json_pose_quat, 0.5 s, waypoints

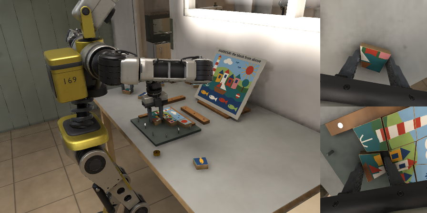R 285 -30 33, 0 0 -100, 100 -9 0, 42. L 327 427 22, 0 0 -100, -59 81 0, 52. Base. Camera -198 -1014 601, 42 81 -42, 88 -48 -5
{"right": {"position": [0.285, -0.030, 0.033], "rotation": [0.001, -0.739, -0.673, 0.001], "gripper": 0.042}, "left": {"position": [0.327, 0.427, 0.022], "rotation": [0.001, 0.311, -0.950, 0.002], "gripper": 0.052}, "base": [0.000, 0.000, 0.000]}

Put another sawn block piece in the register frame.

{"right": {"position": [0.282, -0.029, 0.041], "rotation": [-0.071, -0.736, -0.670, -0.066]}, "left": {"gripper": 0.051}}
